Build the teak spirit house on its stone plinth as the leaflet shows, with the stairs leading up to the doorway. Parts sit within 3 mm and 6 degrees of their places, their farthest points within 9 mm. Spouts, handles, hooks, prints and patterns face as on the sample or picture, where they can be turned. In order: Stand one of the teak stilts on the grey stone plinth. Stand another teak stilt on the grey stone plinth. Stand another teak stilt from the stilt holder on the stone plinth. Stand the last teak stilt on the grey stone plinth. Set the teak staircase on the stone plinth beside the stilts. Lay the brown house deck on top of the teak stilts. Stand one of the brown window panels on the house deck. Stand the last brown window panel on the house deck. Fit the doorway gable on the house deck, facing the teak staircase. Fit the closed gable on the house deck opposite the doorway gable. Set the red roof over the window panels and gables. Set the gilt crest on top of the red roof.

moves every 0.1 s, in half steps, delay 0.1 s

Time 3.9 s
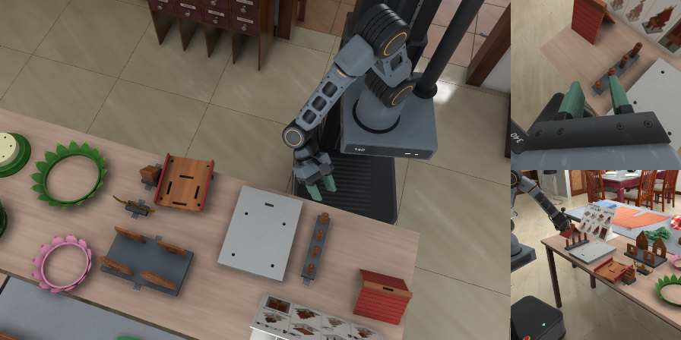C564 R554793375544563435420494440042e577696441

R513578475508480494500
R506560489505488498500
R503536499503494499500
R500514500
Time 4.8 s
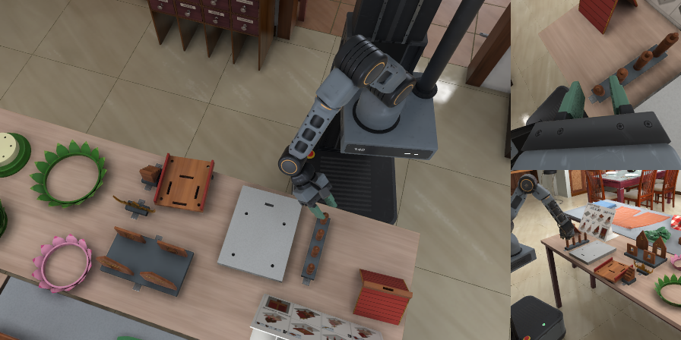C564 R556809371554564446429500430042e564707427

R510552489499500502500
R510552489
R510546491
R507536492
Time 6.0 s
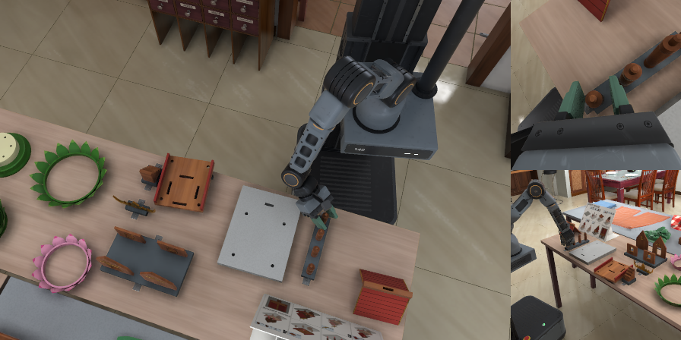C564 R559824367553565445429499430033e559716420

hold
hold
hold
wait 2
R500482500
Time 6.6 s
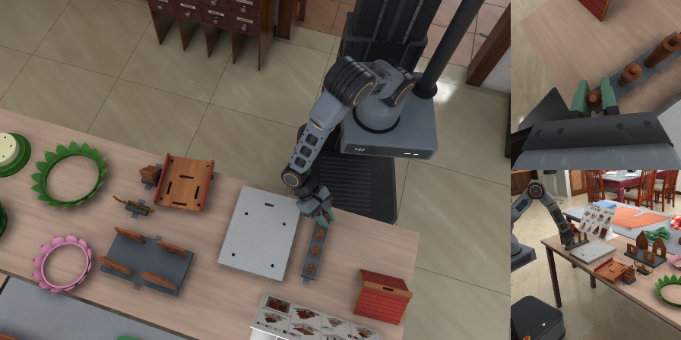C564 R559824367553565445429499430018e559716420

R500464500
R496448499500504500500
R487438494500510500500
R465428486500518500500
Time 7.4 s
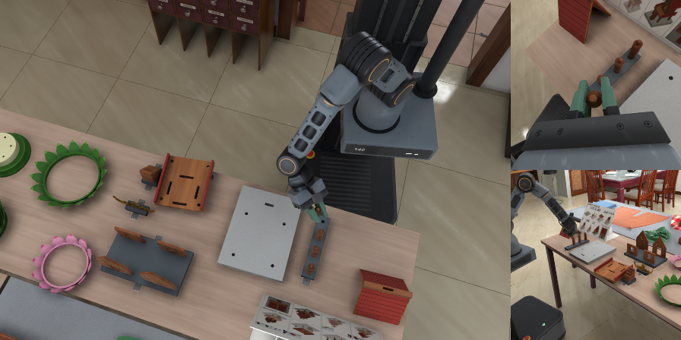C564 R548802363542565437417499444018e567705429

R393494461498536499500
R391506460500536500500
R391512460500536500500
R393516461499538502500
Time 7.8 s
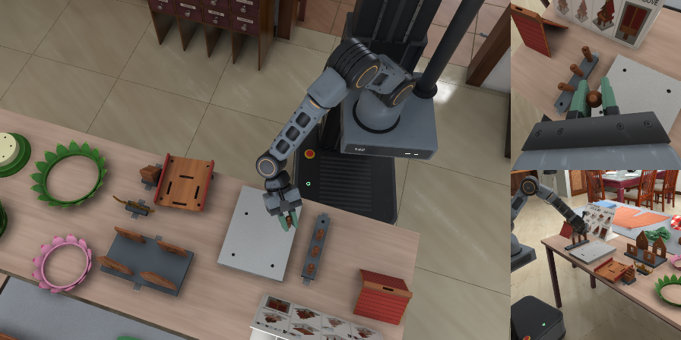C564 R525800354526564428406500467018e560710427

R394518463499536502500
R394524463499534502500
R398532465500532500500
R407542468500528500500
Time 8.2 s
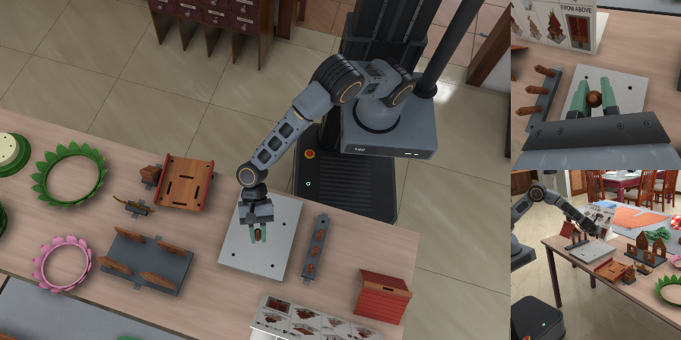C564 R502803345506564423400500492018e552720423

R422552475501522503500
R452554486501516503500
R483546494
R499528497
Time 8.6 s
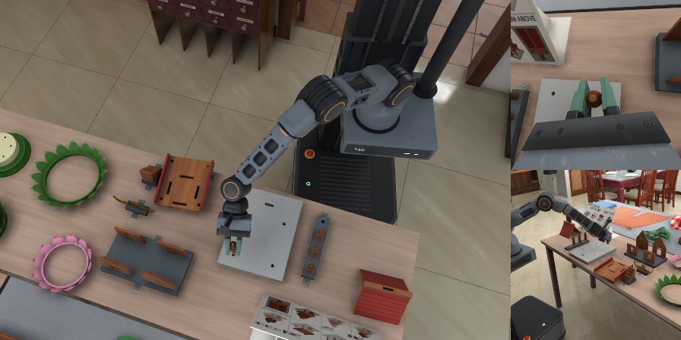C564 R486813339493564424400500509018e545733418

R500512500
R500502500500500500500
hold
R500502500
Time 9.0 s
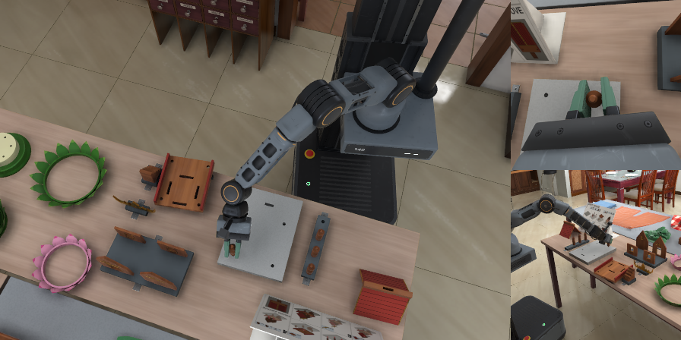C564 R486817339492564424400499509018e545736417

R500510500
R501516498
R501520498
R500520500
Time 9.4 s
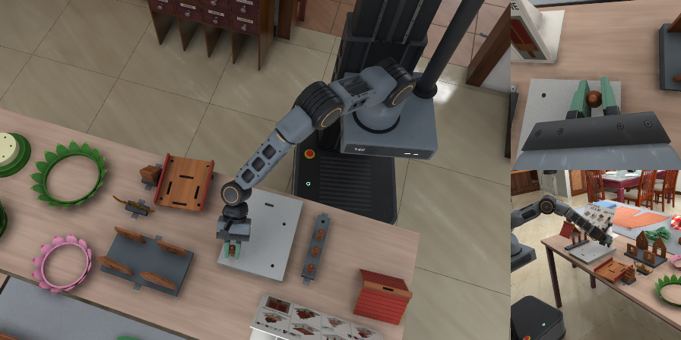C564 R486819339492564424400499509018e544737417

R500518500
R500518500
hold
hold
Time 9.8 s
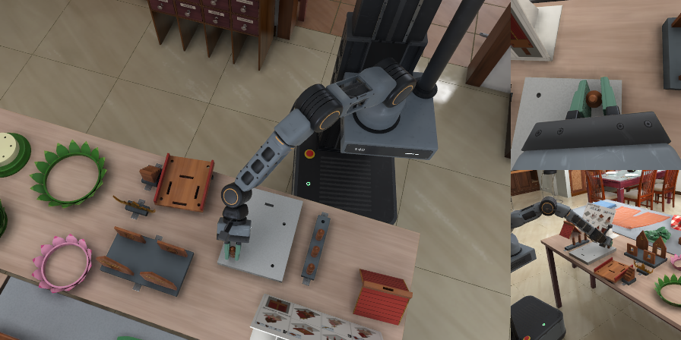C564 R485822339492564424400499509018e543739417

R502506501
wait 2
R501514498
R501520496
R501522496
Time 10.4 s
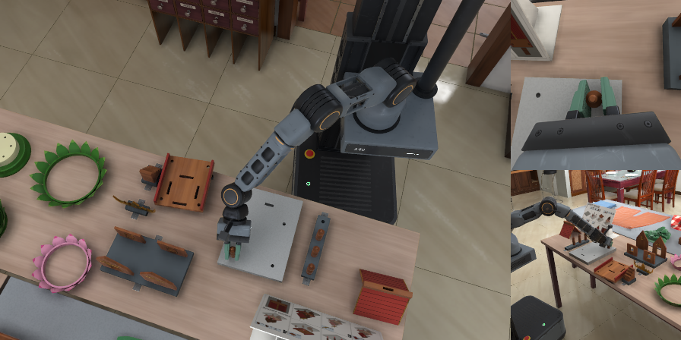C564 R485822339492564424400499509018e543740416

R501520496500500500517
R501512498
R500504500
R500498500
hold
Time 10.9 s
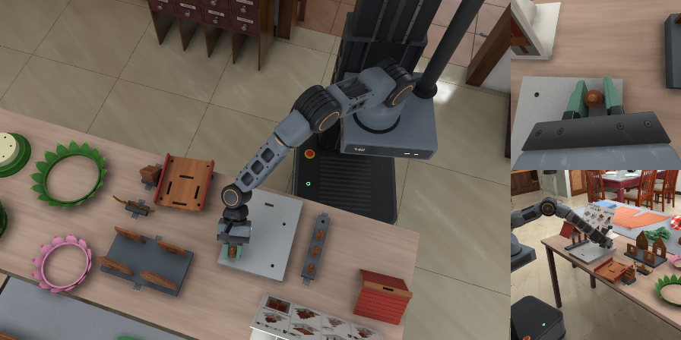C564 R486823339493564424400500509030e543740416

hold
hold
hold
hold
R500480506
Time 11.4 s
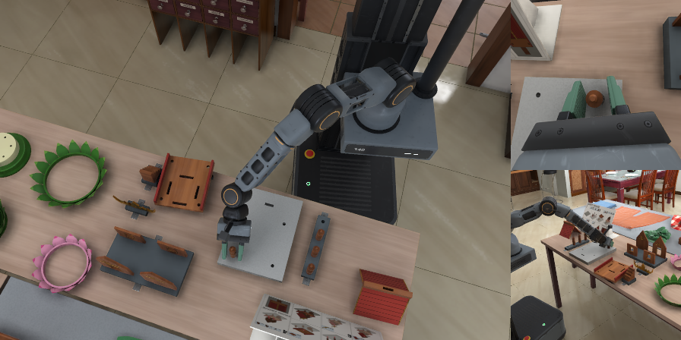C564 R486822339492564424400499509035e543739417

R501458511
R501440515
R507434517500500500507
R528432516500498500500
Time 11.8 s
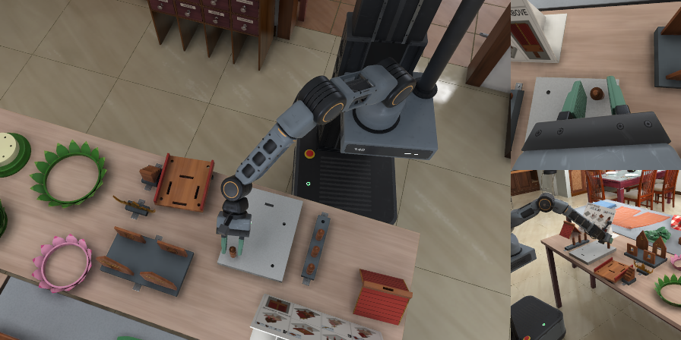C564 R486813341492564424400499510035e545733419

R554436515500494500500
R581454516500492500500
R600472518501490498500
R610486519501490498500
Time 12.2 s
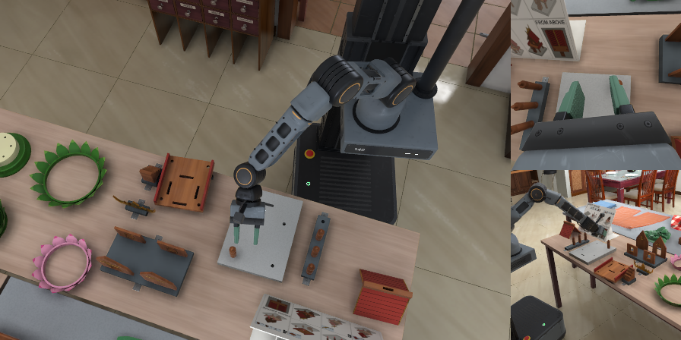C564 R499801346495564423400499506042e553719423

R614492520500488500500
R611498522500488500500
R611502522500488500500
R612506520500488500500
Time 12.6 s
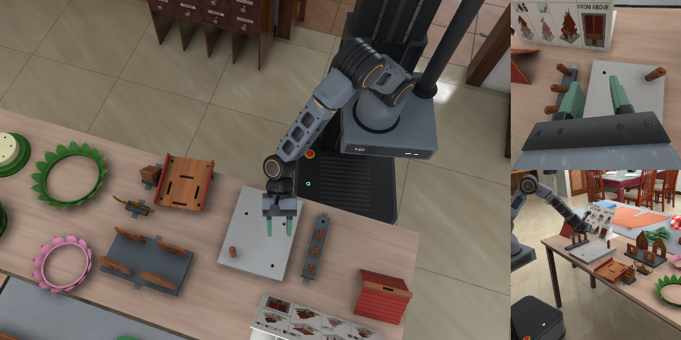C564 R526800351502564423400499497042e567706427

R609510521501488498500
R604518519501490498500
R595526518500492500500
R566534512500494500500
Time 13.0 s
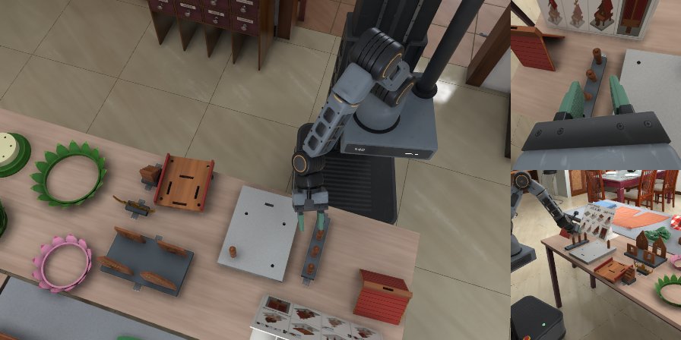C564 R546802356507564423400499490042e573701429

R533534507
R512524502
R504508499500498500500
hold
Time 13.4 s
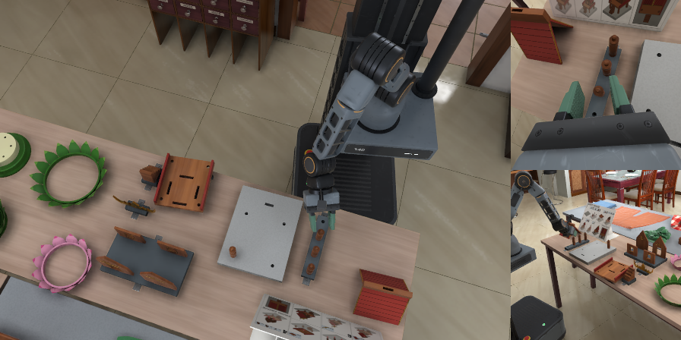C564 R552808357509564424401499488042e574702426

hold
R499514497
R500530494
R501544490503500499500
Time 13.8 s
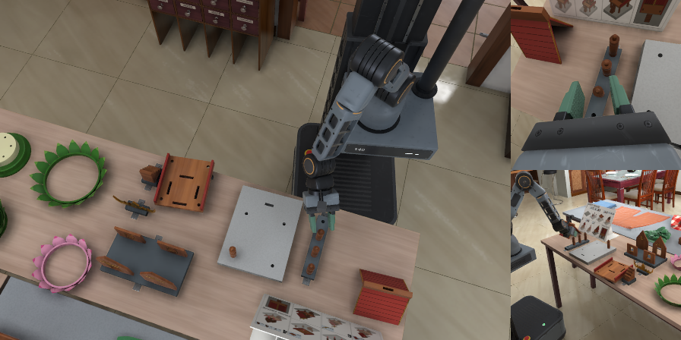C564 R552811356509564424401499488042e572704424

R502548488
R499544489
R501536492
R501530492
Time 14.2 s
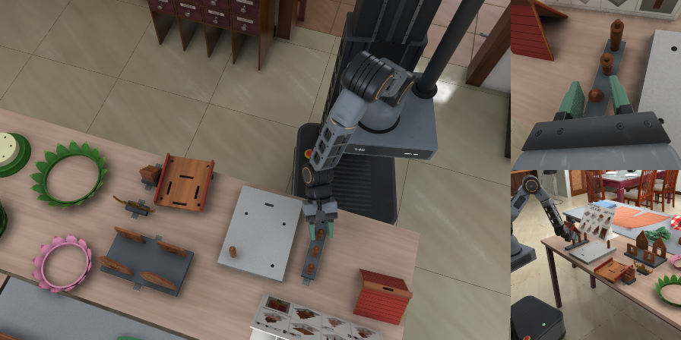C564 R553820354509565424401500488042e569709419

R502526494
R501514496
hold
hold
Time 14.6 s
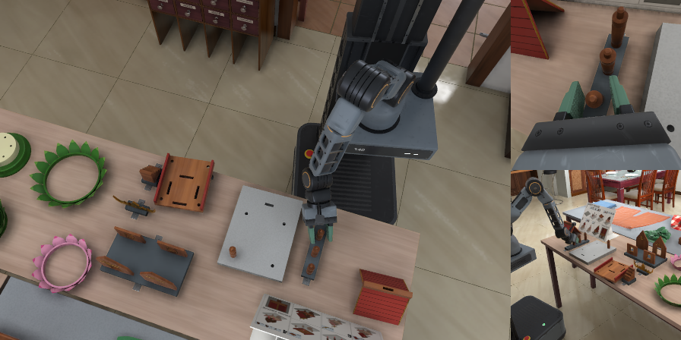C564 R553824353509565424401500488042e567713415

R500500500500500500460
R500500500500500500460
R500500500500500500460
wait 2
R500500500500500500465
hold
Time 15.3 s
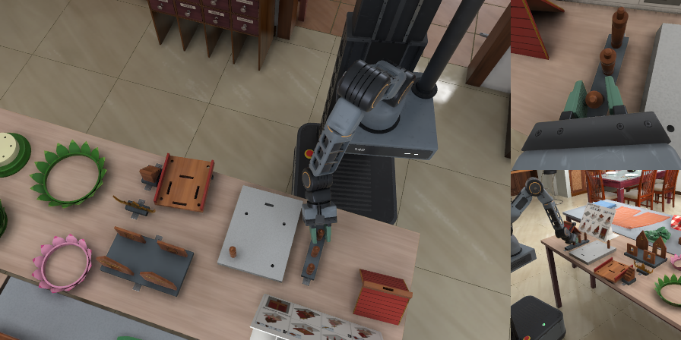C564 R553824353509565424401500488026e567713415

hold
hold
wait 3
R500484500
R498468499
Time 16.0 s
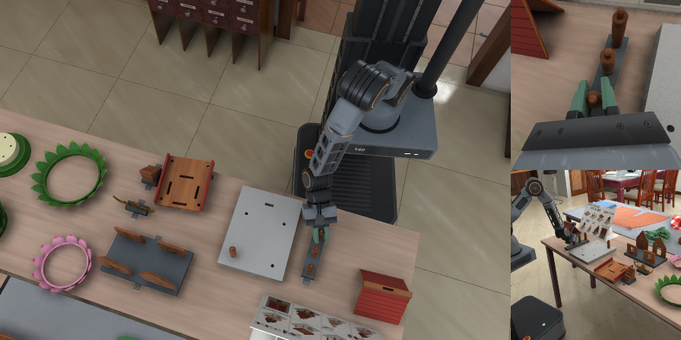C564 R553824353509565424401500488019e567712416

R498454499
R495448496
R479436486
R461430478
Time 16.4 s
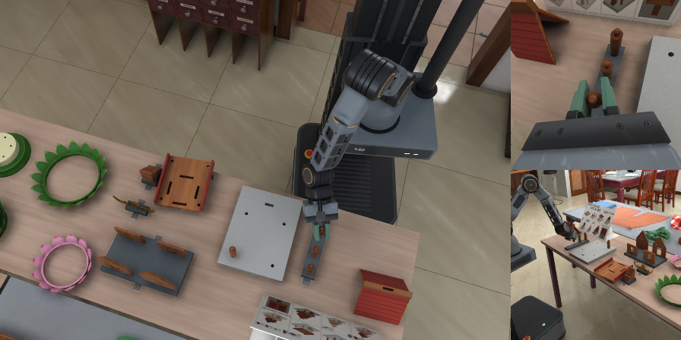C564 R552813352509565424401500488019e572706422

R440442465
R425464455
R416486450
R415500452
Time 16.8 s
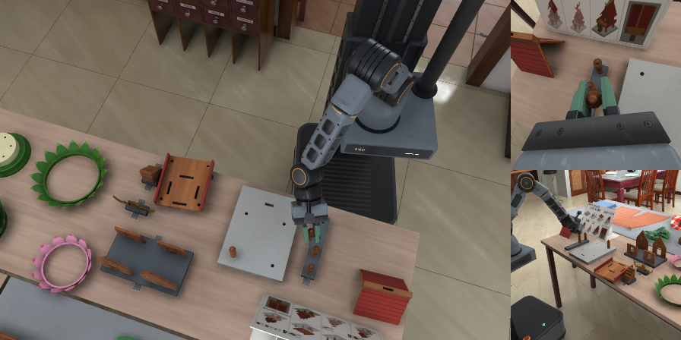C564 R538803344509565424401500488019e569707422

R417514452
R422526452
R433544460
R452558473
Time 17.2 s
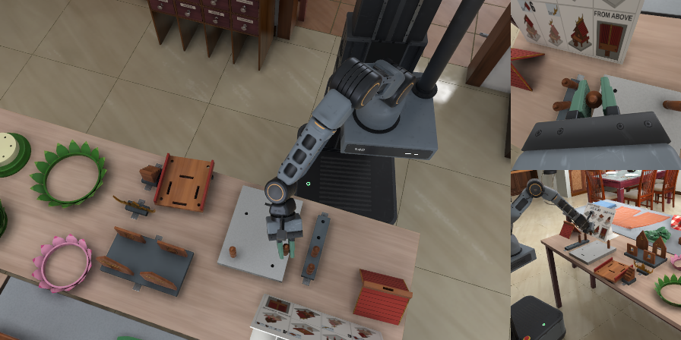C564 R523805334509565424401500487019e561716417

R476556485
R493544495
R500524500
hold
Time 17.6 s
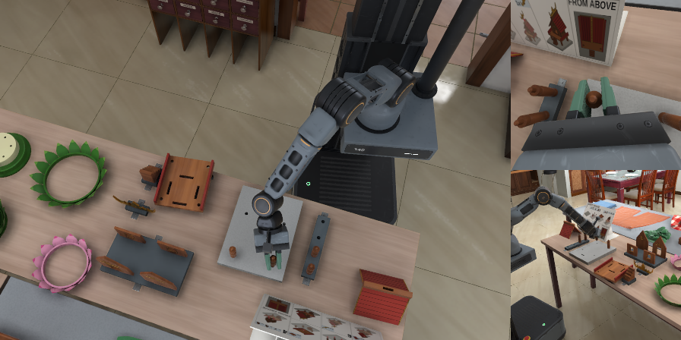C564 R516817330509565424401500488019e555727412

hold
hold
R502508501
R502518501
R503522499
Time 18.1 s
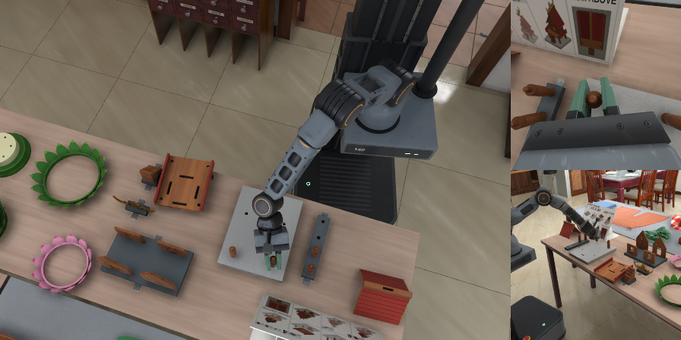C564 R516818330509565424401500488019e554728411

R501518498
R500516500
R500520500
R502514501
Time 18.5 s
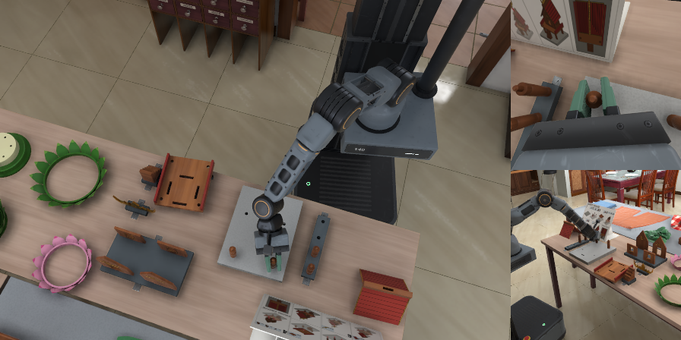C564 R516821330509564424401499488019e554730411

R502510501
hold
hold
R501512498
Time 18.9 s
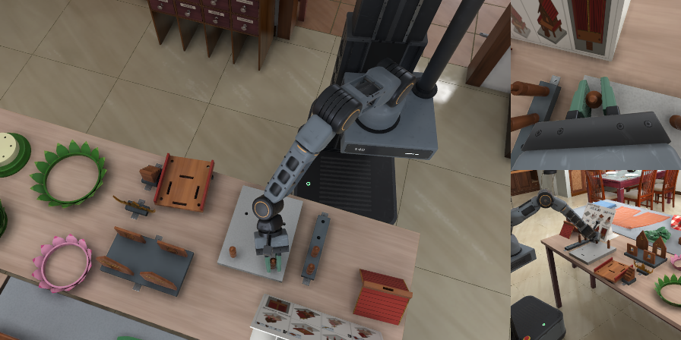C564 R516822330509564424401499488019e553731410

R501520496
hold
R501520496500500500517
R501512498
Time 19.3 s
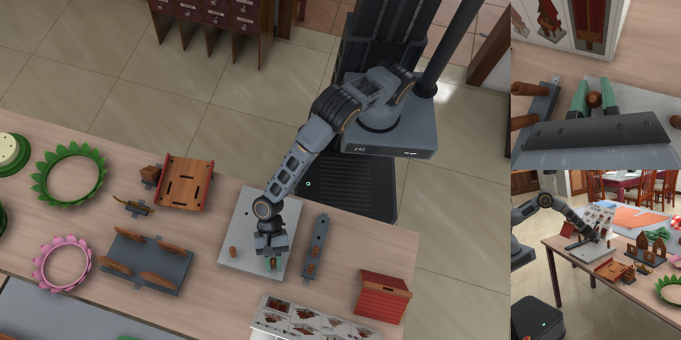C564 R516822330509564424401499488019e553731410

R500504500
R500496500
R499492502
hold
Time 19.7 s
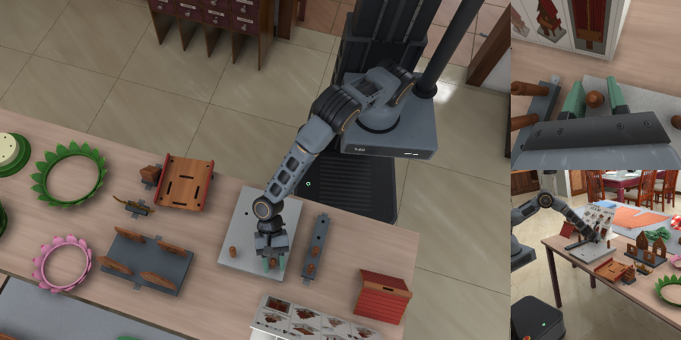C564 R517823330509564424401499488036e553731410

hold
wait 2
R501482504
R499462508
R499448515
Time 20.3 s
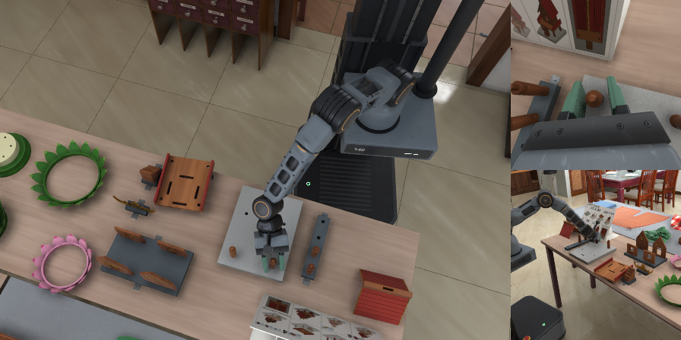C564 R516820331509564424401499488036e554728412

R499440516500500500507
R510432514
R523430512
R552446516
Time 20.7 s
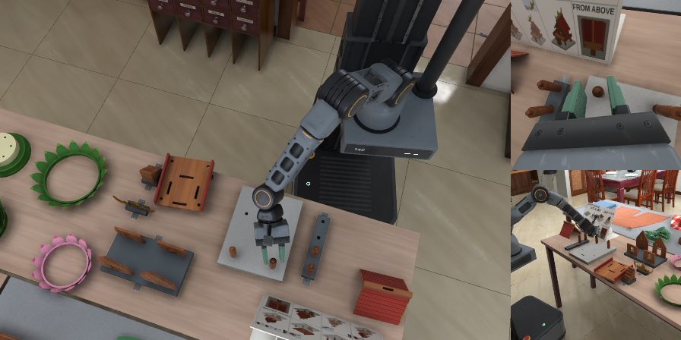C564 R518807334509564424401499488042e559718417

R579464523
R593484526
R595498526
R589516524
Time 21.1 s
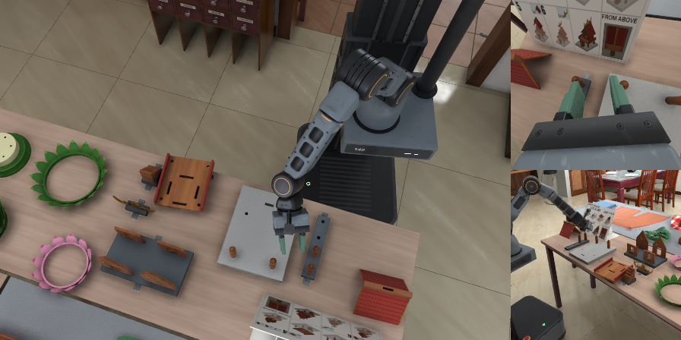C564 R534800340508564424401499488043e570707422

R575528522
R548534514
R521534505
R506522502
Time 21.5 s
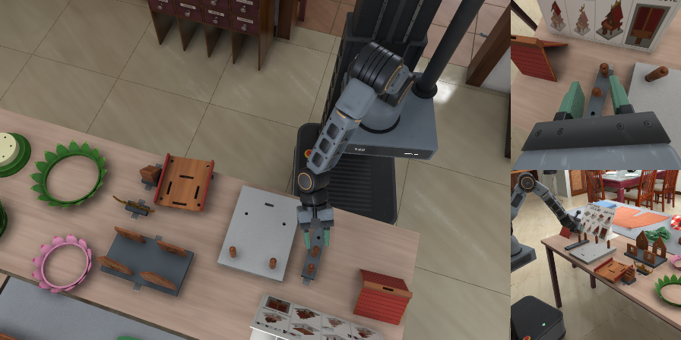C564 R548806344509564424401499488043e573706420

hold
R500500500
hold
hold
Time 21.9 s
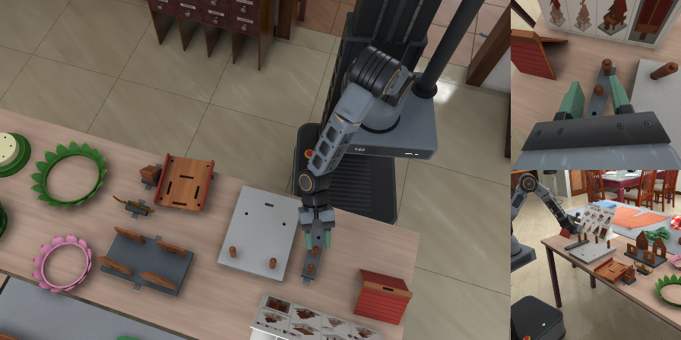C564 R548808344509564424401499488043e572707420

hold
R499514496
R501528492
R502542488
